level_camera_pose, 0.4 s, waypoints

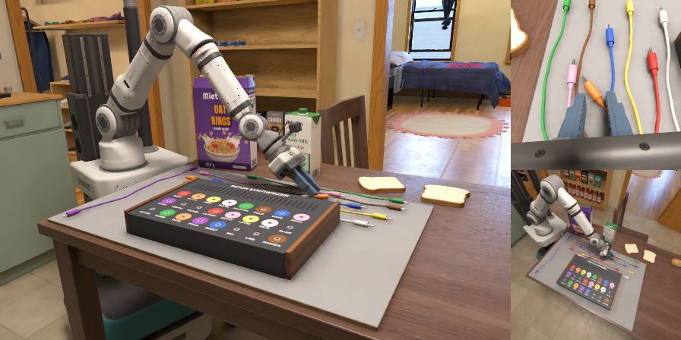R 137 362 957, 66 67 -34, -43 -4 -90, 22. Base. Camera 392, -1 30 95, 100 3 0
R534590489566567466457496410022 B500500500

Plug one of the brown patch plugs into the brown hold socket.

R527585491578558477497467406022
